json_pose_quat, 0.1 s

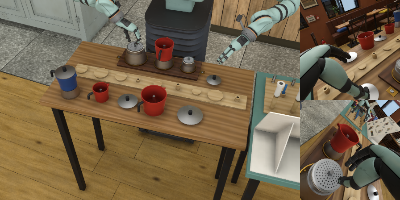R 394 -124 929, -4 8 -100, 22 97 7, 25, tips 13 20 105, 18 59 106, 3 57 105. L 401 275 932, 8 -52 -85, -95 21 -22, 78, tips 12 6 104, 18 -85 105, 3 -85 105. Base. Camera 1501 292 1788, -66 -20 -73, -28 96 -1
{"right": {"position": [0.394, -0.124, 0.929], "rotation": [0.024, -0.110, -0.993, -0.039], "gripper": 0.025, "thumb": [0.013, 0.020, 0.105], "index": [0.018, 0.059, 0.106], "middle": [0.003, 0.057, 0.105]}, "left": {"position": [0.401, 0.275, 0.932], "rotation": [0.127, 0.580, -0.768, 0.241], "gripper": 0.078, "thumb": [0.012, 0.006, 0.104], "index": [0.018, -0.085, 0.105], "middle": [0.003, -0.085, 0.105]}, "base": [0.000, 0.000, 0.000]}

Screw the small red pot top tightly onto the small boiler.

{"right": {"position": [0.443, -0.135, 0.936], "rotation": [0.018, -0.158, -0.987, -0.032], "gripper": 0.036, "thumb": [0.013, 0.012, 0.105], "index": [0.018, 0.066, 0.105], "middle": [0.003, 0.065, 0.105]}, "left": {"position": [0.388, 0.263, 0.921], "rotation": [0.154, 0.608, -0.722, 0.291], "gripper": 0.079}}
